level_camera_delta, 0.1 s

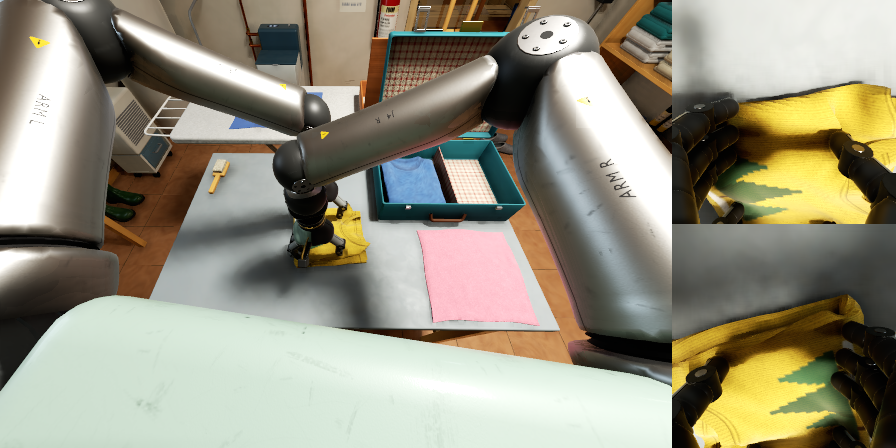R -46 546 257, 3 100 0, -99 3 12, 87, tips 0 -55 145, 23 53 146, 0 50 147, -23 47 146. L -37 546 374, 3 100 -1, 99 -3 -12, 73, tips 0 47 145, 23 -44 147, 0 -44 146, -23 -47 146. Base. Head 8 58. Camera 577, 0 85 53, 100 0 0

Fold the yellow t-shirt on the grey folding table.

R502500500500500500501t500499500i500504500m500501500r500504500 L503500500500500500513t500505500i500496500m500493500r500496500 B500500500
